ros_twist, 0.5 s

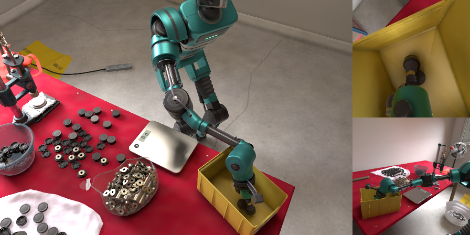R 729 -227 26, 51 2 -86, 3 -100 -1, 0. Camera 962 -620 935, -57 31 -76, 48 88 0

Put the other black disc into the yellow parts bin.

twist: {linear: {x: 0.001, y: -0.002, z: -0.001}, angular: {x: 0.00, y: 0.00, z: 0.00}}
gripper: {position: 0.040}
